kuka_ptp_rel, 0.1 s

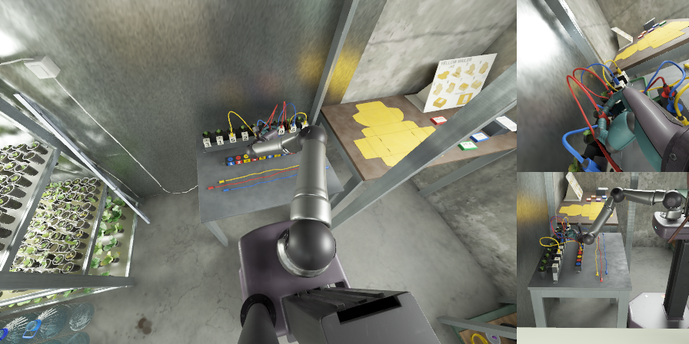R joints 23 92 45 72 22 -81 28, 758 -92 106, 95 -10 -30, -8 -99 8, 0, tips 19 37 105, 18 58 108, 7 46 62, -10 43 56, -22 42 50. Torso joints 743. Base. Head -12 58. Camera 9 138 854, 52 -11 -85, -21 -98 0

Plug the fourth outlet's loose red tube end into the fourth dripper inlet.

PTP_REL {A1 -0.85, A2 -0.07, A3 -0.62, A4 -0.58, A5 0.91, A6 -0.71, A7 -2.27}
